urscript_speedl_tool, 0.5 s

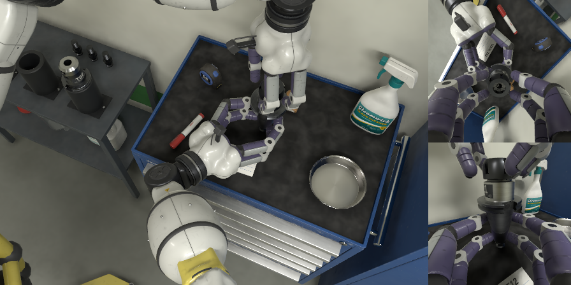R 124 952 533, 75 16 64, 65 0 -76, 52, tips 30 -38 234, 29 40 234, -29 31 233, -29 -29 232. L 130 810 539, 0 100 0, -20 0 98, 56, tips 29 41 234, 29 -41 234, -29 -41 234, -29 41 234. Camera 1987, -1 90 43, 100 1 0

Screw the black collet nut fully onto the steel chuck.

speedl(in_tool([0.000, 0.000, 0.000, 0.00, 0.00, 0.00]), a=5) # right
rq_move(207) # right
set_thumb([0.000, 0.000, 0.000]) # right
set_index([0.000, 0.000, 0.000]) # right
set_middle([0.000, 0.000, 0.000]) # right
set_ring([0.000, 0.000, 0.000]) # right
speedl(in_tool([0.000, 0.001, -0.001, 0.00, 0.00, -0.85]), a=5) # left
rq_move(224) # left
set_thumb([0.000, -0.035, 0.000]) # left
set_index([0.000, 0.037, 0.000]) # left
set_middle([0.000, 0.012, 0.000]) # left
set_ring([0.000, -0.037, 0.000]) # left
